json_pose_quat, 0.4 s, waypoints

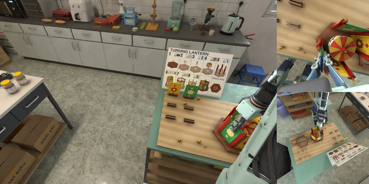R 434 -207 145, 0 0 -100, 50 -87 0, 3. Base. Camera -2 155 719, 68 17 -71, 25 -97 0
{"arm": {"position": [0.434, -0.207, 0.145], "rotation": [0.001, -0.966, -0.260, -0.001], "gripper": 0.003}, "base": [0.000, 0.000, 0.000]}

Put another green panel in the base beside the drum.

{"arm": {"position": [0.434, -0.207, 0.143], "rotation": [0.002, -0.966, -0.260, 0.000], "gripper": 0.019}, "base": [0.000, -0.001, 0.000]}
